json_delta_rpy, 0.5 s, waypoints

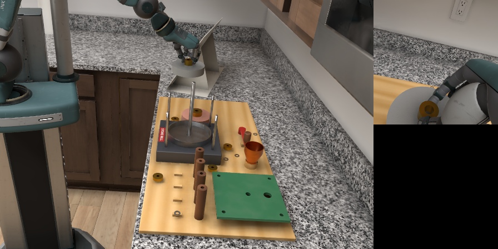R 79 566 1175, -36 26 -90, 58 81 0, 10, tips 16 29 124, 18 65 126, 6 45 63. Base. Camera 1136 175 1556, -82 31 -49, 32 95 8

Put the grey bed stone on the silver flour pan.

{"arm": {"position": {"x": 128.2, "y": -28.8, "z": 60.7}, "rotation": {"roll": -0.1, "pitch": 0.0, "yaw": -13.2}, "grip": 0.00, "thumb": {"thumb_x": 5.5, "thumb_y": 26.4, "thumb_z": -9.8}, "index": {"index_x": 2.2, "index_y": -25.6, "index_z": -10.4}, "middle": {"middle_x": 0.0, "middle_y": -0.2, "middle_z": 0.6}}}
